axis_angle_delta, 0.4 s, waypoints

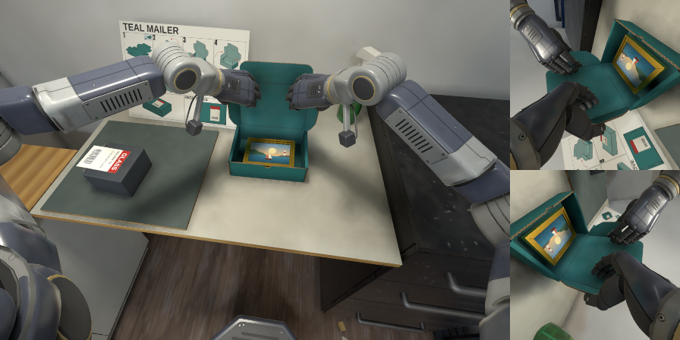R 644 -58 1078, 68 -14 -72, 11 99 -10, 41, tips 15 18 125, 21 75 125, 4 75 125, -12 75 122, -27 76 109. L 640 132 1077, 68 19 -71, -16 98 10, 40, tips 15 -19 124, 21 -74 125, 4 -75 125, -13 -75 122, -27 -76 109. Base. Head 8 52. Camera 109 11 1474, 61 9 -79, 14 -99 0

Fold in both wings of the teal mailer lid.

right position: -0.4 2.2 0.6; rotation: 0.99 -0.11 -0.11 14.4; gripper: 2.7; thumb: 0.1 0.3 -0.1; middle: 0.0 0.1 0.1; ring: 0.0 0.0 0.0; little: -0.1 0.0 0.0
left position: -0.3 -2.2 0.7; rotation: -0.98 -0.16 0.09 14.8; gripper: 2.7; thumb: 0.1 -0.3 0.0; index: 0.0 0.1 0.0; middle: 0.0 0.1 0.0; ring: 0.0 0.0 0.0; little: -0.1 0.0 0.0
base: 0.0 0.0 0.0
head: -0.1 0.0
